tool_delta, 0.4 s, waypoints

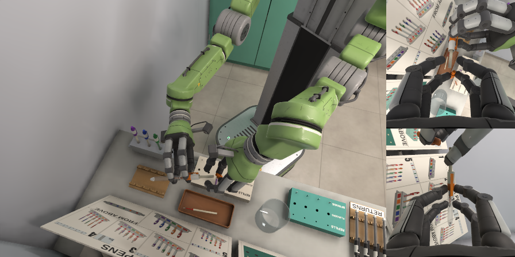R -43 584 213, 3 0 -100, -24 -97 -1, 7, tips 18 -11 146, 18 12 146, -18 10 146, -18 -12 146. L 43 569 207, -46 89 -1, -2 0 100, 20, tips 18 18 146, 18 -18 146, -18 -6 145, -18 16 151. Base. Camera 833, -1 86 51, 100 2 0

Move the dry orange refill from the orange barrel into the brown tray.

R500500500500500500493t500515493i500479490m500478488r500520490 L500499500500500500489t500492500i500509500m500497502r500485495
